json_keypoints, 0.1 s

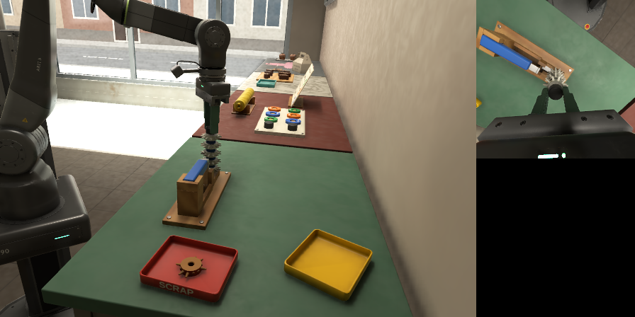R 268 439 1009, 0 0 -100, -100 9 0, 28. Base. Camera 1022 42 1277, -78 50 -38, 53 85 4
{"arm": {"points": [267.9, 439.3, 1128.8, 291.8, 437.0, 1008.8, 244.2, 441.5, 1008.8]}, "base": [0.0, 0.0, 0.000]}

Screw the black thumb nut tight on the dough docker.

{"arm": {"points": [268.4, 439.6, 1128.3, 299.7, 436.5, 1008.3, 237.2, 442.4, 1008.3]}}
